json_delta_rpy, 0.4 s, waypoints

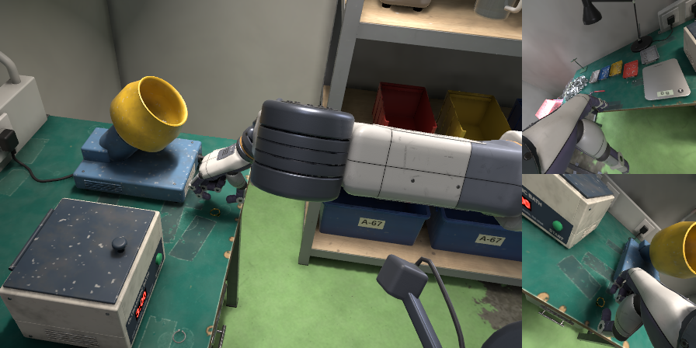R 382 -623 35, 0 0 -100, 87 -50 0, 17, tips 17 24 106, 17 70 108, 7 43 74, -10 40 66, -21 39 59. L 499 -53 260, 0 0 -100, -100 0 0, 96, tips 15 12 123, 21 -106 124, 4 -106 125, -13 -107 122, -28 -104 102. Base. Camera 583 -16 672, -33 -68 -66, -92 38 6

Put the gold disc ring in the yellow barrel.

{"right": {"position": {"x": 3.8, "y": -1.6, "z": -10.3}, "rotation": {"roll": -0.4, "pitch": 0.3, "yaw": -0.5}, "thumb": {"thumb_x": 0.1, "thumb_y": 0.3, "thumb_z": 0.6}, "index": {"index_x": -0.1, "index_y": -0.8, "index_z": 0.1}, "middle": {"middle_x": 0.0, "middle_y": 0.3, "middle_z": -0.4}, "ring": {"ring_x": -0.1, "ring_y": -0.1, "ring_z": 0.1}, "little": {"little_x": 0.1, "little_y": 0.1, "little_z": -0.5}}, "base": {"forward": 0.1, "left": 0.1, "turn_left": 0.0}}
